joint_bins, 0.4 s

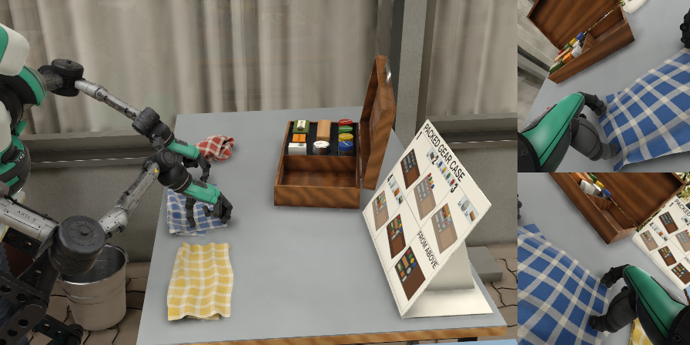R joints 64 13 -71 89 25 -76 58, 541 78 836, 2 2 -100, 98 21 2, 64, tips 15 8 125, 24 86 125, 6 87 125, -10 40 66, -22 40 59. L joints 58 76 -69 120 39 -62 68, 485 305 836, 0 1 -100, -98 -22 0, 64, tips 15 -8 124, 24 -87 125, 6 -86 125, -10 -40 66, -21 -39 60. Torso joints 235. Base. Camera 621 -1340 1702, 4 89 -46, 100 -6 -3

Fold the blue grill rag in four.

128 127 128 127 128 129 128 157 128 130 128 128 125 128 128 124 128 128 128 128 128 128 128 127 127 128 126 127 129 128 152 129 125 128 128 131 128 128 132 128 128 128 128 128 128 128 128 128 128 128
